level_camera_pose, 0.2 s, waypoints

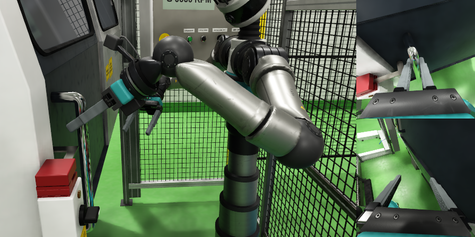R -136 380 1029, -32 57 -76, -91 4 42, 80. L -190 204 586, -80 58 15, 19 0 98, 20. Camera 1392, 0 31 95, 100 -1 0
R466595507468557424409504542080 L453551396420558515519500598020

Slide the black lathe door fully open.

R466595507467557424410504542080 L452551400420558515519501598014
